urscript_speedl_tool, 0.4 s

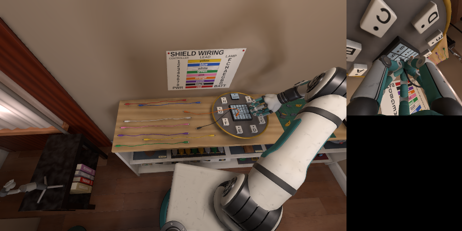R 465 744 502, -60 80 7, -79 -60 8, 6, tips 0 -11 142, 10 -3 142, 7 9 142, -7 9 142, -10 -3 142. Base. Camera 865, 0 85 53, 100 0 0

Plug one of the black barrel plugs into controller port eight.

speedl(in_tool([0.002, -0.025, 0.033, 0.04, -0.02, -0.01]), a=5)
rq_move(243)
set_thumb([0.000, 0.005, -0.003])
set_index([0.000, 0.000, 0.005])
set_middle([-0.002, -0.005, -0.004])
set_ring([0.000, -0.005, 0.002])
set_little([0.003, -0.002, 0.002])
set_base([0.000, 0.000, 0.000])
